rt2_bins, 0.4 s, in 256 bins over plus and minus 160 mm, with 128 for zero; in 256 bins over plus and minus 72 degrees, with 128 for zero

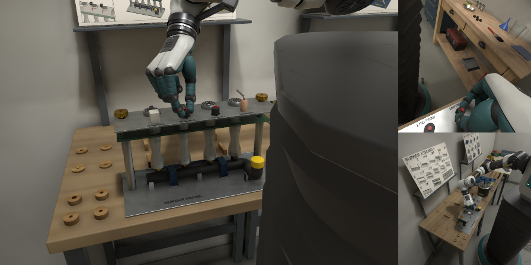R 296 -275 195, -21 10 -97, 39 92 1, 4, tips 16 33 124, 16 59 125, 7 45 63, -10 43 56, -22 42 51. Base. Camera 156 217 393, 20 -88 -44, -98 -21 -2

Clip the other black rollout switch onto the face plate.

0 127 128 125 128 128 128 255 128 128 128 128 128 128 128 128 128 128 128 128 128 128 128 128 128 128
